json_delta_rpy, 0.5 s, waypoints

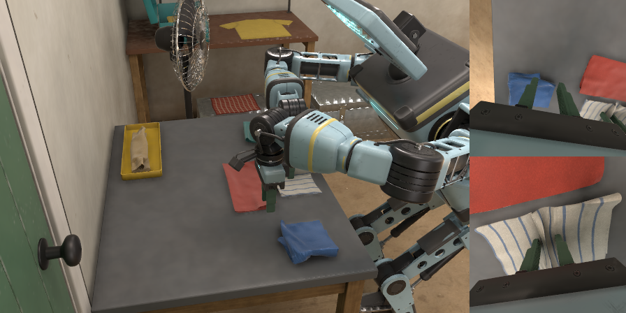R 444 -51 774, 0 0 -100, 0 -100 0, 28. L 573 212 875, 0 1 -100, 0 -100 -1, 36. Base. Camera 789 1066 1554, -13 -84 -53, -99 17 -2

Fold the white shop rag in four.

{"right": {"position": {"x": -0.8, "y": -0.7, "z": -4.9}, "rotation": {"roll": -0.2, "pitch": 0.3, "yaw": 0.1}, "grip": 0.22}, "left": {"position": {"x": 0.3, "y": -0.1, "z": -0.2}}, "base": {"forward": 0.0, "left": -0.1, "turn_left": 0.0}}
